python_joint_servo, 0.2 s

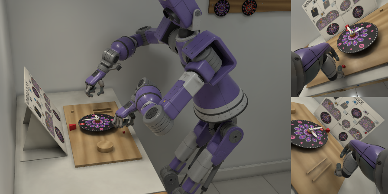R joints 53 76 -47 122 53 -48 30, 447 -272 85, 0 0 -100, 94 34 0, 13, tips 17 27 107, 17 66 108, 7 43 74, -10 40 66. L joints 74 24 -91 127 13 -109 102, 359 8 39, 0 0 -100, -99 -17 0, 10, tips 17 -29 106, 18 -65 108, 7 -44 74, -10 -40 66. Torso joints 442. Base. Camera 727 1611 921, -26 -88 -40, -96 27 3
right.servo_j([0.922, 1.326, -0.813, 2.121, 0.922, -0.842, 0.518])
right.gripper.move(0.013)
right.move_thumb(0.017, 0.027, 0.107)
right.move_index(0.017, 0.066, 0.108)
right.move_middle(0.007, 0.043, 0.074)
right.move_ring(-0.010, 0.040, 0.066)
left.servo_j([1.298, 0.415, -1.595, 2.220, 0.234, -1.898, 1.780])
left.gripper.move(0.010)
left.move_thumb(0.017, -0.029, 0.106)
left.move_index(0.018, -0.065, 0.108)
left.move_middle(0.007, -0.044, 0.074)
left.move_ring(-0.010, -0.040, 0.066)
torso.move(0.442)
base.move(0.000, 0.000, 0.000)

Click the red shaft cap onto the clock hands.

right.servo_j([0.897, 1.340, -0.803, 2.132, 0.861, -0.852, 0.624])
right.move_ring(-0.010, 0.041, 0.066)
left.gripper.move(0.011)
